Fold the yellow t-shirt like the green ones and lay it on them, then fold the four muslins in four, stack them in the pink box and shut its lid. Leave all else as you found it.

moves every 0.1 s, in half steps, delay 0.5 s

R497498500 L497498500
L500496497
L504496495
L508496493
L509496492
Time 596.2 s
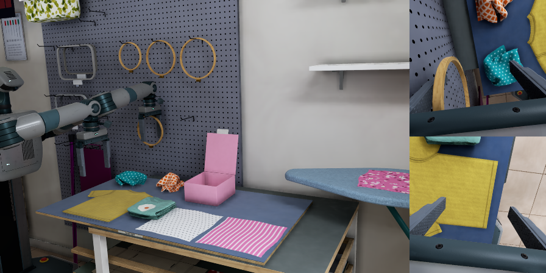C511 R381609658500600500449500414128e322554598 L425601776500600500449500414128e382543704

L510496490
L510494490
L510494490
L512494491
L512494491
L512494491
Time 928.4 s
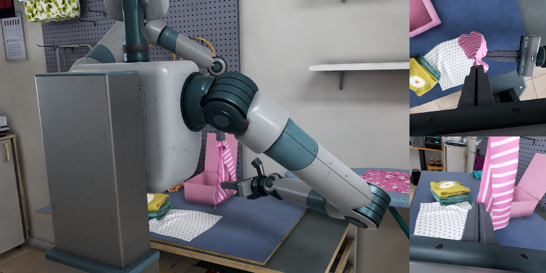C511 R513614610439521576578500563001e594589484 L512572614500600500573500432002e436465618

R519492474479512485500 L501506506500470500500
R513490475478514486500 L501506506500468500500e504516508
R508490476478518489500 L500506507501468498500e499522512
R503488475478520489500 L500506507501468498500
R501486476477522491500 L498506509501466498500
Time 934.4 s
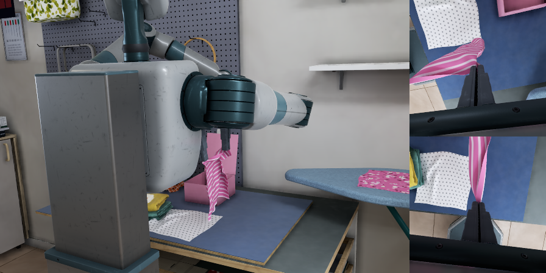C511 R496584591512597520586500449001e567539562 L517584626500600500554500584002e442476623

hold
hold
hold
hold
R506498495e515492493 L505496494
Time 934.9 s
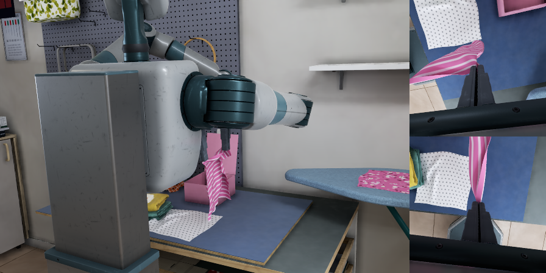C511 R496584591512597520586500449001e567539562 L517584626500600500554500584002e442476623

R513498489e523484489 L513496489
R519498487e527474487 L519496487
R523498485e535470483 L523496485
R526498485e536468482 L525498483
R526498482499500502500e535470479 L527496483
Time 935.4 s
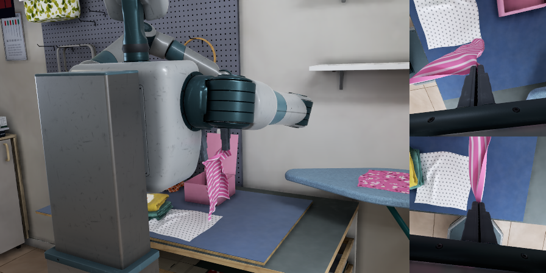C511 R496584591512597520586500449001e567539562 L517584626500600500554500584002e442476623

R529498481e534470478 L527498483
R529498481e538470476 L529496481
R530498480e539468474 L529498481
R530496480e540468472 L531498481
R533498479497502500500e539472471 L531496481
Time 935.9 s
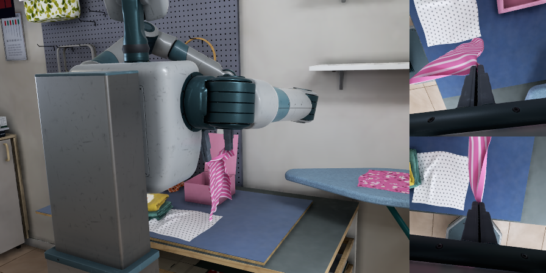C511 R499584589512597521586500449001e572534560 L520584624500600500554500584002e445476622

R533498479e536474472 L534496480
R534498478e541480468 L535496479
R534500478 L535498479
R537498477 L535498479
R537498477499500502500 L537498477
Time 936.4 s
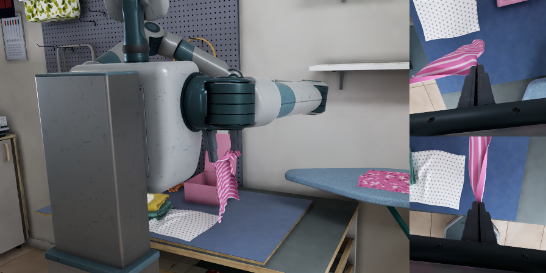C511 R505584586512597520586500449001e579528555 L526584621500600500554500584002e450477620

R538498476 L537498477
R538498476 L538498476
R539498477 L539498477
R541498475 L539498477
R541500475 L541498475e541514481
